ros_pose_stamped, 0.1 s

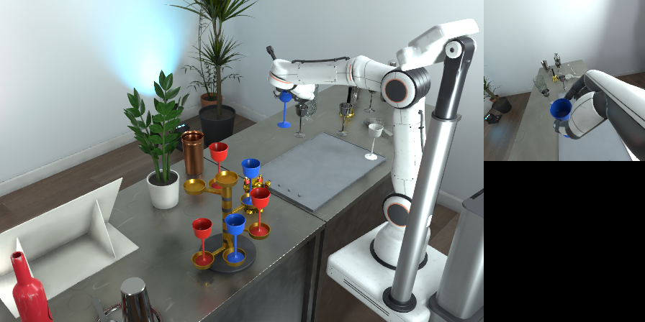R 700 -102 369, 68 -16 -71, -22 -98 0, 30, tips 20 31 176, 21 100 178, 9 64 89, -15 61 79, -31 60 72. Base. Camera -532 1072 1115, 67 -52 -53, -61 -79 0
pose: {position: {x: 0.6998, y: -0.1015, z: 0.3693}, orientation: {x: 0.920, y: -0.102, z: 0.377, w: 0.043}}
gripper: {position: 0.0298}
thumb: {thumb_x: 0.0204, thumb_y: 0.0308, thumb_z: 0.1762}
index: {index_x: 0.0212, index_y: 0.0999, index_z: 0.1779}
middle: {middle_x: 0.0093, middle_y: 0.0638, middle_z: 0.0892}
ring: {ring_x: -0.0145, ring_y: 0.0612, ring_z: 0.0790}
little: {little_x: -0.0313, little_y: 0.0596, little_z: 0.0721}
base: {forward: 0.0000, left: 0.0000, turn_left: 0.000}

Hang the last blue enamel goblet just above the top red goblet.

pose: {position: {x: 0.6856, y: -0.0432, z: 0.3897}, orientation: {x: 0.924, y: -0.073, z: 0.375, w: 0.029}}
gripper: {position: 0.0145}
thumb: {thumb_x: 0.0213, thumb_y: 0.0406, thumb_z: 0.1745}
index: {index_x: 0.0225, index_y: 0.0903, index_z: 0.1762}
middle: {middle_x: 0.0093, middle_y: 0.0633, middle_z: 0.0894}
ring: {ring_x: -0.0144, ring_y: 0.0610, ring_z: 0.0790}
little: {little_x: -0.0306, little_y: 0.0595, little_z: 0.0722}
base: {forward: -0.0001, left: 0.0000, turn_left: 0.000}
